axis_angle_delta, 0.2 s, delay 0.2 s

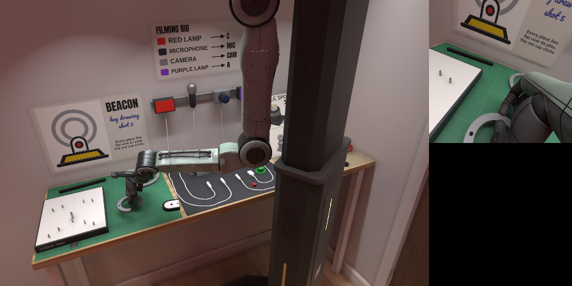R 497 187 824, 18 23 -96, 83 -55 2, 1, tips 22 40 128, 24 68 130, 8 53 79, -14 50 71. Base. Camera -313 674 1493, 55 -70 -45, -80 -60 -3

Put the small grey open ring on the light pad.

position: 0.9 0.9 1.1; rotation: 0.00 -0.52 -0.86 1.7; gripper: 0.0; thumb: 0.0 0.3 -0.1; index: 0.0 -0.3 -0.1; middle: 0.0 0.0 0.0; ring: 0.0 0.0 0.0
